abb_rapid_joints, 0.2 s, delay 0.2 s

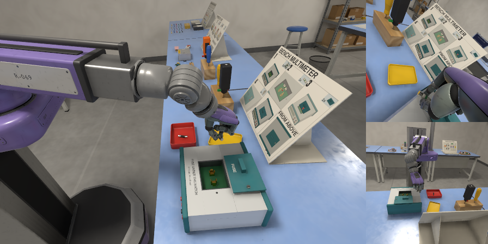R joints 25 85 82 24 -59 -46, 655 -196 136, -4 0 -100, 97 23 -4, 0, tips 15 41 121, 16 60 122, 7 32 71, -8 29 64, -17 31 57. Torso joints 653. Camera 485 -587 517, 13 78 -61, 97 -22 -7
MoveAbsJ [24.9,84.8,82.4,24.4,-59.0,-45.9], vmax, fine, tool0;
g_MoveTo 0.0;
Set_thumb [15.4,41.3,121.4];
Set_index [16.0,60.4,121.9];
Set_middle [6.6,32.3,70.8];
Set_ring [-8.1,28.6,64.2];
Set_little [-17.3,31.1,57.0];
Set_torso [652.7];

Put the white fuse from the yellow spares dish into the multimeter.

MoveAbsJ [31.0,83.7,56.9,18.7,-54.3,-34.6], vmax, fine, tool0;
g_MoveTo 0.2;
Set_thumb [17.3,56.0,114.8];
Set_index [17.8,47.0,118.1];
Set_middle [6.6,32.3,71.0];
Set_ring [-8.3,29.0,63.4];
Set_little [-16.3,31.2,57.5];
